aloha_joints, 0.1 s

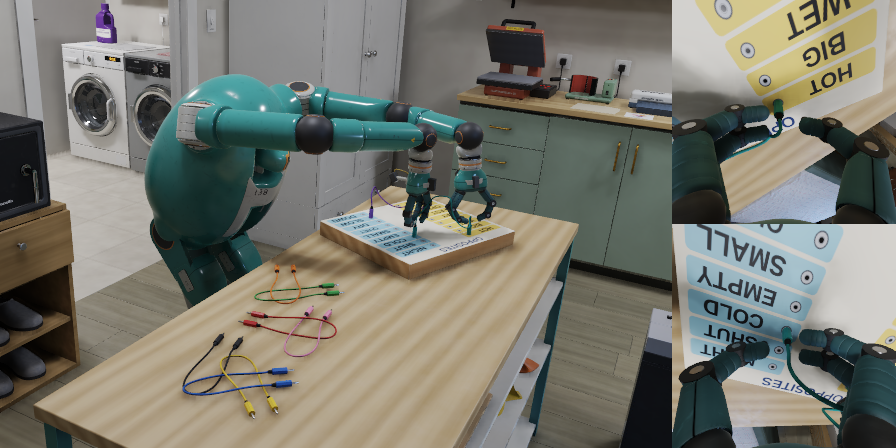R joints 119 25 -83 61 98 -85 -31, 580 38 82, 1 -1 -100, -2 100 -1, 29, tips 0 -23 129, 12 23 131, -12 22 130. L joints 106 41 -65 53 79 -85 -103, 698 155 81, 17 -2 -99, 74 66 11, 29, tips 0 24 130, 12 -22 131, -12 -23 130. Torso joints 394. Base. Camera 1199 -1539 705, -45 82 -35, 87 49 6
[1.851, 0.711, -1.143, 0.931, 1.385, -1.482, -1.803, 0.23, 0.000, 0.024, 0.130, 0.012, -0.022, 0.131, -0.012, -0.023, 0.130, 2.077, 0.445, -1.457, 1.061, 1.708, -1.485, -0.539, 0.23, 0.000, -0.023, 0.129, 0.012, 0.023, 0.131, -0.012, 0.022, 0.130, 0.394, 0.000, 0.000, 0.000]

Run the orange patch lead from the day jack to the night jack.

[1.852, 0.777, -1.127, 1.032, 1.395, -1.520, -1.755, 0.23, 0.000, 0.024, 0.130, 0.012, -0.022, 0.131, -0.012, -0.022, 0.130, 2.105, 0.482, -1.440, 1.151, 1.727, -1.518, -0.402, 0.20, 0.000, -0.022, 0.129, 0.012, 0.021, 0.130, -0.012, 0.021, 0.130, 0.394, 0.000, 0.000, 0.000]
